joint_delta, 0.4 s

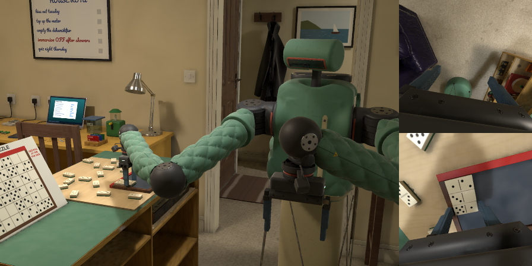R joints 76 12 96 128 102 96 -51, 232 -742 40, 0 0 -100, -100 -4 0, 60. L joints 78 21 -58 84 74 -116 56, 873 54 242, 0 0 -100, 0 -100 0, 110. Torso joints 561. Base. Camera 1747 164 652, -91 -35 -22, -36 93 1

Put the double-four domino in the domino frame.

R507504486505490505498479 B500500500
